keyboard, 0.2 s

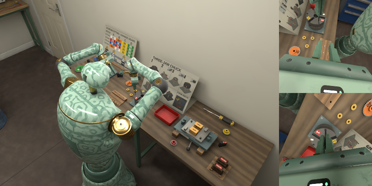R -71 1046 1108, -1 100 0, -13 0 99, 5. L -231 981 1196, 51 70 -50, -70 0 -72, 22. Base. Camera 1212, -2 71 71, 100 3 0

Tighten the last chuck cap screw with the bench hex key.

R> x4
